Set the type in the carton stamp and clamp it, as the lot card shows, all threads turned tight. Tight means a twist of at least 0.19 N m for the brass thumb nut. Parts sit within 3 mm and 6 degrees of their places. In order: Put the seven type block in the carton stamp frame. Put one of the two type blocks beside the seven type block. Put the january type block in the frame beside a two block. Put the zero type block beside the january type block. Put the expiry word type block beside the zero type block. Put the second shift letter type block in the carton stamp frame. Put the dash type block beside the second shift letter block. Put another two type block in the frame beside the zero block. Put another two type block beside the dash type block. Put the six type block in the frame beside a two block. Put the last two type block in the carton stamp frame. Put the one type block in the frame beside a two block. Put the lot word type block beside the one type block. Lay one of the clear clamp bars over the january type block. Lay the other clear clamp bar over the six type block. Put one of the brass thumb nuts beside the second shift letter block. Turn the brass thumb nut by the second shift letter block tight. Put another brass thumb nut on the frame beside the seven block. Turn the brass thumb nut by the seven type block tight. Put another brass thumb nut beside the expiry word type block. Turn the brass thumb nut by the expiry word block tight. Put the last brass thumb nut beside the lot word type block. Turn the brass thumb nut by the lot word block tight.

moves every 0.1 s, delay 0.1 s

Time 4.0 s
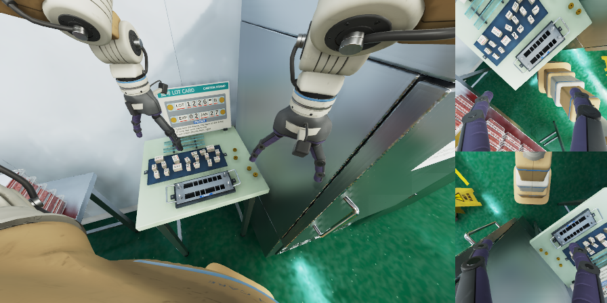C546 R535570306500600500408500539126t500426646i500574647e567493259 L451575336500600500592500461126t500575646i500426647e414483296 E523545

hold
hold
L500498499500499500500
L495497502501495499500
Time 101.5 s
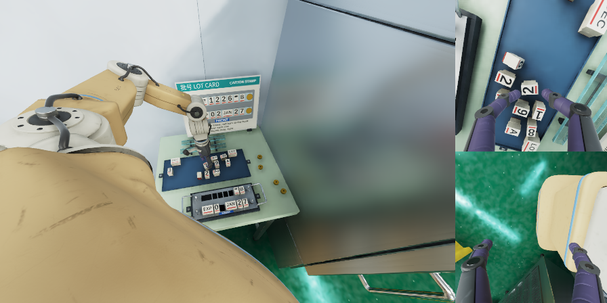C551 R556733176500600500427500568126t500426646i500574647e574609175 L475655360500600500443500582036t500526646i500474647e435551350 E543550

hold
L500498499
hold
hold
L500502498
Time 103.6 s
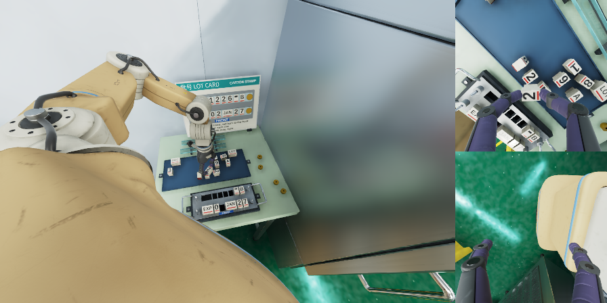C551 R556733176500600500427500568126t500426646i500574647e574609176 L482647344500600501556499583027t500521646i500478646e437547351 E543550

L512499469499552500500e521501503
L512499468499552500500e524501503
L512498469500552500500
L512499469500553500500
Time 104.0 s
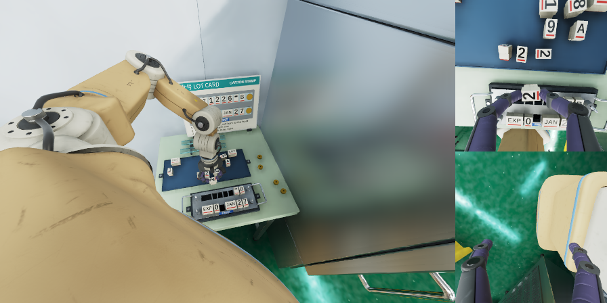C551 R556733176500600500427500568126t500426646i500574647e574609176 L487647331500600500598500518027t500521646i500478646e447547353 E543550

L512499470500552500500
L512499469499552500500
L511500469499551500500e535503495
L511502470500553500500
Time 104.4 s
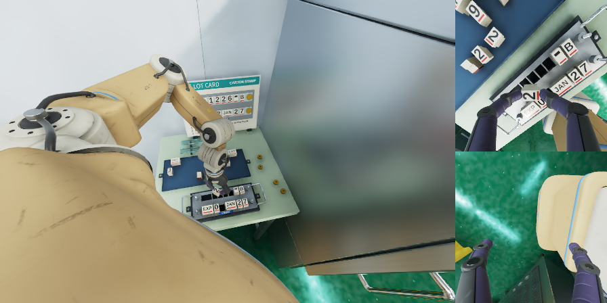C551 R556733176500600500427500568126t500426646i500574647e574609176 L493648316500600500576500435027t500521646i500478646e464549352 E543550

L511505472500551500500
L508511479499541500500
L504515488499528499500
L500511495500514499500
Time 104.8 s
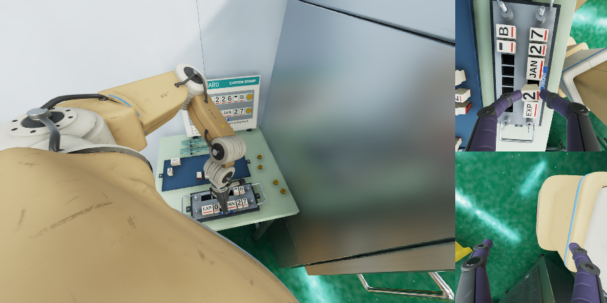C551 R555733176500600500427500568126t500426646i500574647e573609176 L496652308499600500528500404027t500521646i500478646e474553349 E543550

L499504498
hold
L500499499500500500500
hold
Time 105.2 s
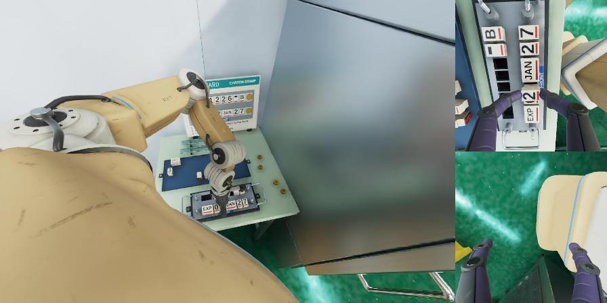C551 R556733176500600500427500568126t500426646i500574647e574609176 L497654307500600500520500402027t500521646i500478646e475556348 E543550

hold
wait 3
L498499500
hold
hold
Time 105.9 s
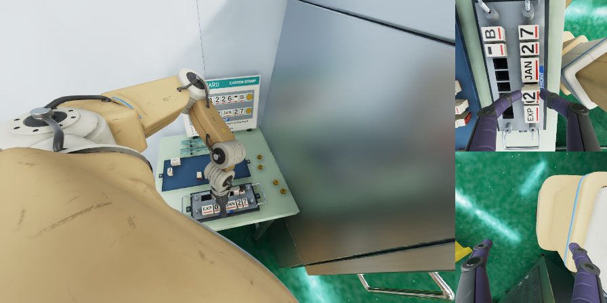C551 R556733176500600500427500568126t500426646i500574647e574609176 L496654307500600500520500402027t500521646i500478646e475556348 E543550

hold
L500499500
L501500500500500499500
hold
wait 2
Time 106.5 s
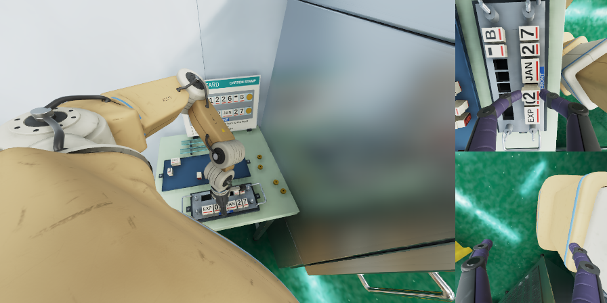C551 R556733176500600500427500568126t500426646i500574647e574609176 L497654308501600500520500402027t500521646i500478646e475556348 E543550

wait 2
L499500499
L500500499501499499500
L500501498
L500503498
L500504499
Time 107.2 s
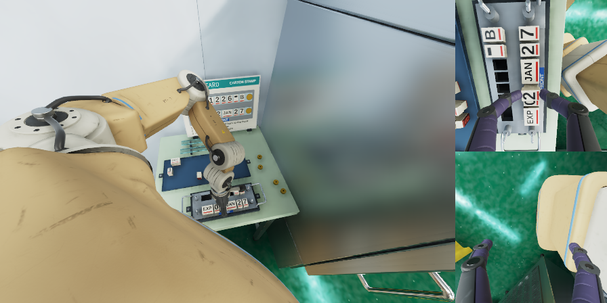C551 R556733176500600500427500568126t500426646i500574647e574609176 L497655307501600501521500402027t500521646i500478646e475557348 E543550

L499504500
L499505500
L499505499
L499504499
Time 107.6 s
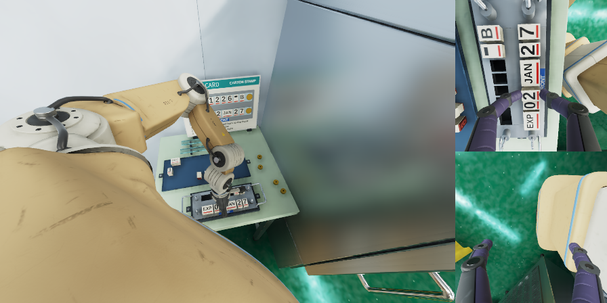C551 R556733176500600500427500568126t500426646i500574647e574609176 L497658307501600501521500402027t500521646i500478646e475558347 E543550

L500504500
L499503500
L499501499
hold
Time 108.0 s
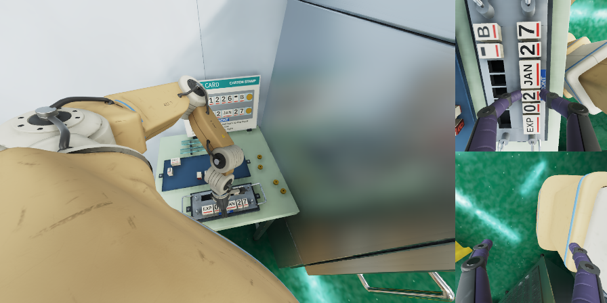C551 R556733176500600500427500568126t500426646i500574647e574609176 L497659308501600501521500402026t500521645i500478646e474560347 E543550

hold
L499499499t500494498i500510497
Lt500501500i500501500
L499499499t500502500i500498500
L499497500500499500500t500503500i500497500
L498488502500494500500i500498500
L496480506500486500500t500501500
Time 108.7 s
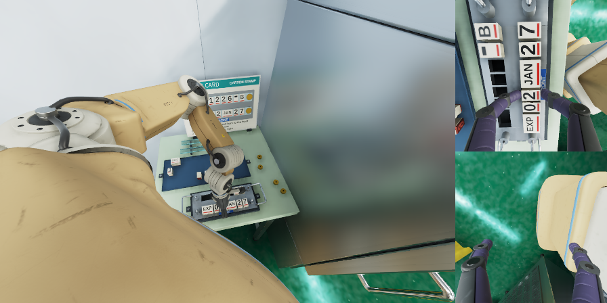C551 R555733176500600500427500568126t500426646i500574647e574609176 L497658308501600501522500403032t500524646i500476646e474560347 E543550

L493484513499471500500
L490492519499457500500t500501500e476490508
L488498521500451500500e474495507
L488499522500450500500i500499500e472497505
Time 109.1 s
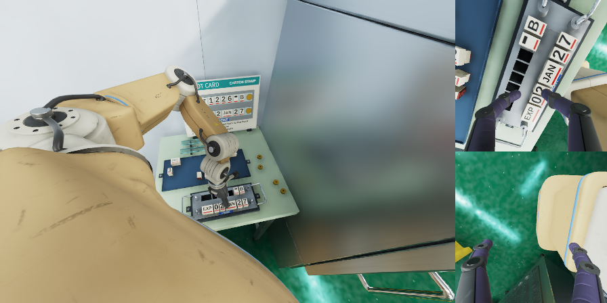C551 R556733176500600500427500568126t500426646i500574647e574609176 L494653314501600500566499425034t500525646i500475646e467555350 E543550

L488500522500448500500e473497504
L489500522500449500500e474497503
L489500523500449500500e474497502
L489500522500451500500e476497501
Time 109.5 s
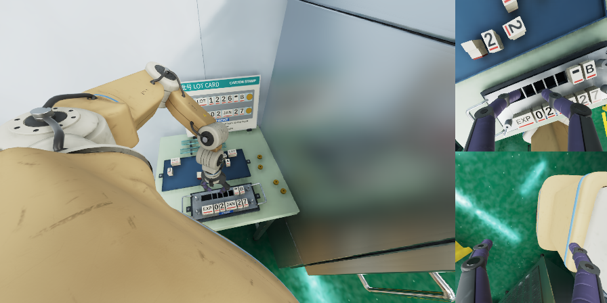C551 R556733176500600500427500568126t500426646i500574647e574609176 L489653324501600500600499493035t500526646i500474646e455553352 E543550

L489500521500451500500e477498500
L488500521500449500500e479498499
L489499521500450500500
L489499522500450500500
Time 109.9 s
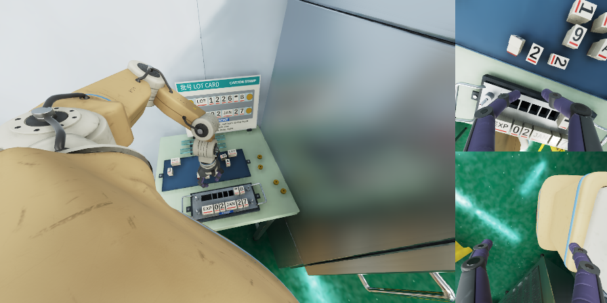C551 R556732176500600500427500568126t500426646i500574647e574609176 L484654335500600500570499571035t500526646i500474646e443552351 E543550

L489500522500450500500
L489500521500451500500
L490501519500457500500
L491502516500464500500
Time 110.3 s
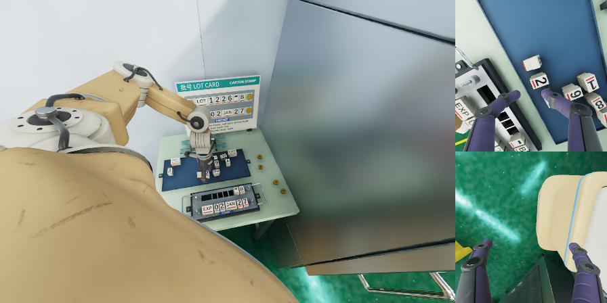C551 R556732176500600500427500568126t500426646i500574647e574609176 L479655345500600500505500600035t500526646i500474646e436552350 E543550

L495501509500479500500
hold
L500499499
hold
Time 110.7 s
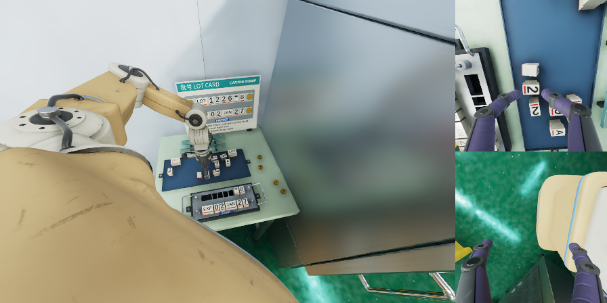C551 R556732176500600500427500568126t500426646i500574647e574609175 L478655347500600500487500599035t500526646i500474646e435553350 E543550

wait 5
L501498498
hold
hold
hold
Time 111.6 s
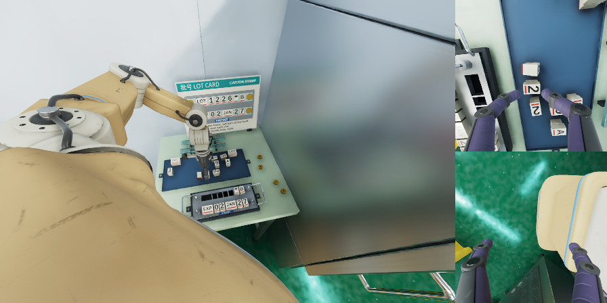C551 R556732176500600500427500568126t500426646i500574647e574609175 L478655347500600500487500599035t500526646i500474646e435553350 E543550

L498502499
L497505500
L498507499
L499508498t500496500i500504500e506502501
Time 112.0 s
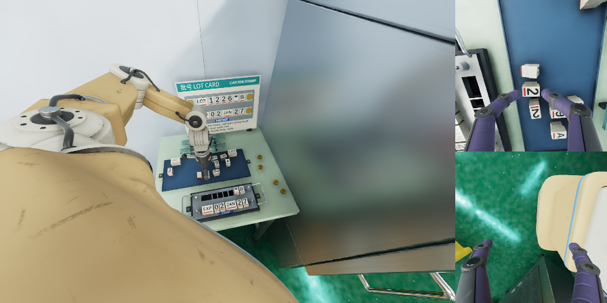C551 R556732176500600500427500568126t500426646i500574647e574609176 L477657348500600500487500599035t500526646i500474646e435553349 E543550

L500506499
Lt500496500i500504500
Li500505499
L500497498t500493498i500512497
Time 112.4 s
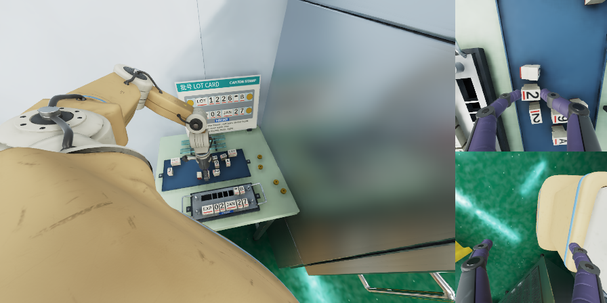C551 R556732176500600500427500568126t500426646i500574647e574609175 L477659347500600500487500599030t500523646i500477647e436554350 E543550

L502487496t500488495i500519493
L505476493500499500500
L512476486t500486495i500519493
L520482478500498500500t500487496
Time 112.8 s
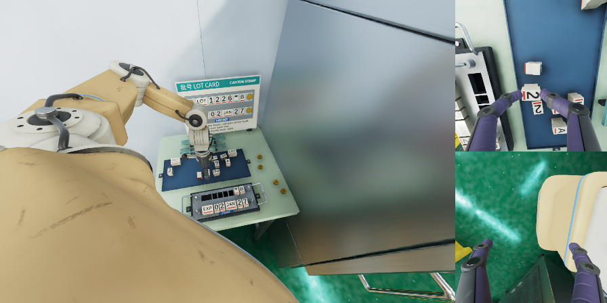C551 R556732176500600500427500568126t500426646i500574647e575609175 L479653345501600500486500599027t500522645i500479646e436552350 E543550

L527491470500498501500
L533498466500497501500
L534501463500497500500
L530502466500498500500
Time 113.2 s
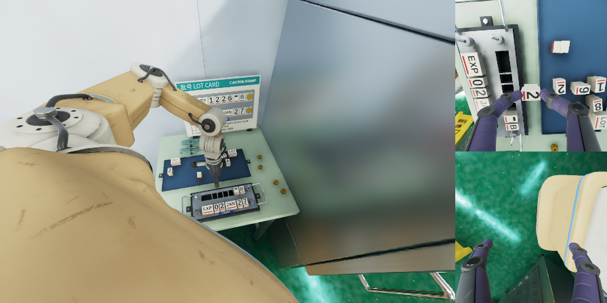C551 R556732176500600500427500568126t500426646i500574647e574609175 L493651331500600500482500598026t500522645i500479646e452555351 E543550

L523504473
L515506483499499500500
L506505491
hold
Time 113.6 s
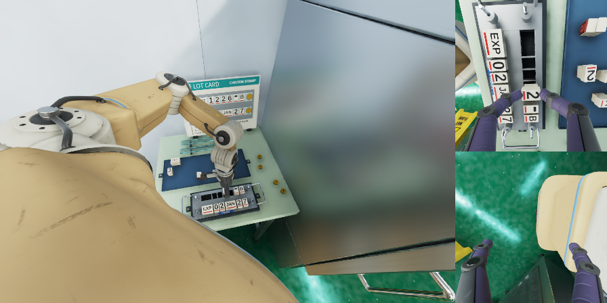C551 R555732176500600500427500568126t500426646i500574647e574609176 L500653323500600500481500598026t500522645i500479646e462559350 E543550

hold
L499499500
hold
hold
hold
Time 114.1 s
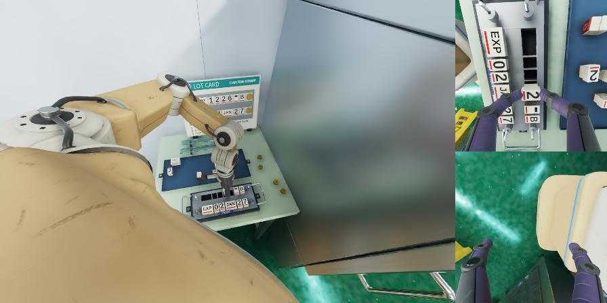C551 R556732176500600500427500568126t500426646i500574647e574609176 L500653323500600499481500598026t500522645i500479646e462559350 E543550

L499499499
L498500499
L498502499
L499503499e503500499
L499504499
L500503499
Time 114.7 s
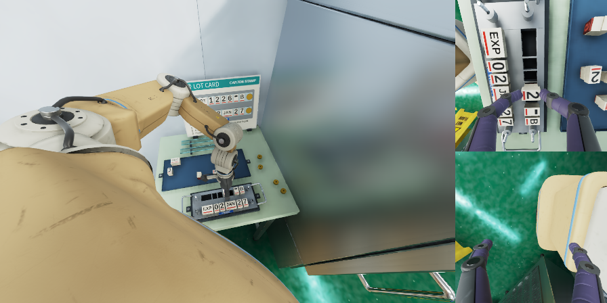C551 R556732176500600500427500568126t500426646i500574647e574609176 L500655323500600499481501598026t500522645i500479646e462559350 E543550

L499503499501500500500
L499504499
L500504499
L500503499
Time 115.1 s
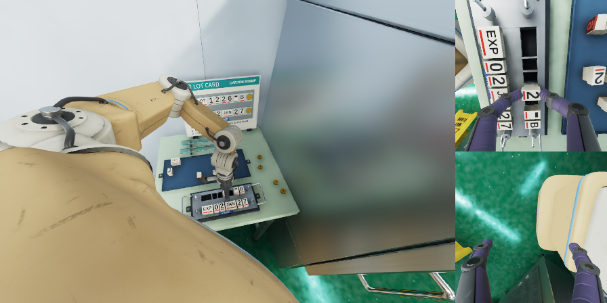C551 R556733176500600500427500568126t500426646i500574647e574609176 L500657323500600500481500598026t500522645i500479646e463560349 E543550

L499503499
L499503500
hold
L500500499
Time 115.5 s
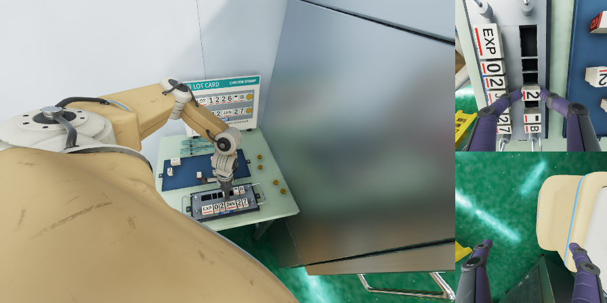C551 R556733176500600500427500568126t500426646i500574647e574609176 L500659323500600500481500598026t500522645i500479646e463561349 E543550

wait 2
L499499499t500490497i500514496
Lt500497499i500505499
L500498499t500501500i500499500
L500496499t500503500i500497500
L499486500498497501500i500498500
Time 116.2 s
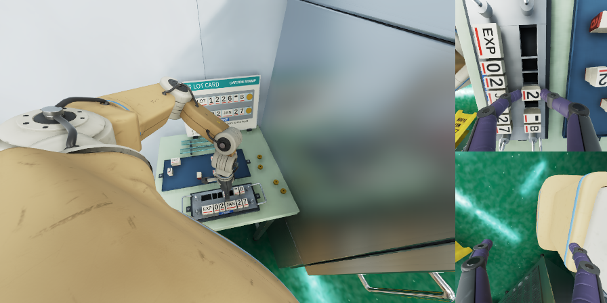C551 R556733176500600500427500568126t500426646i500574647e574609176 L500659323500600500481500598030t500523646i500477646e463561349 E543550

L497476501496492502500
L491476507493484505500
L484482514490476508500
L478490519488473510500t500497500i500505499
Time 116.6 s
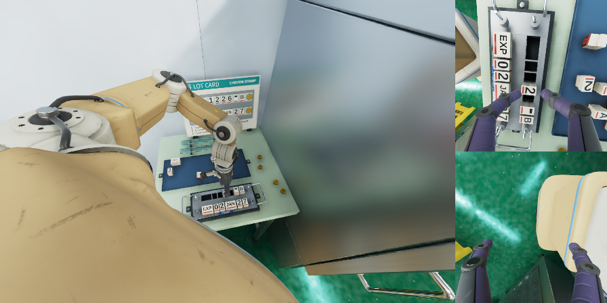C551 R556733176500600500427500568126t500426646i500574647e574609176 L497650325495600492463506593033t500525646i500476646e460557351 E543550

L476496520488473509500i500502500
L475498521488472509500i500506499
L475499520488473509500t500501500i500499500
L475499520488473509500t500496499i500507498e490497500
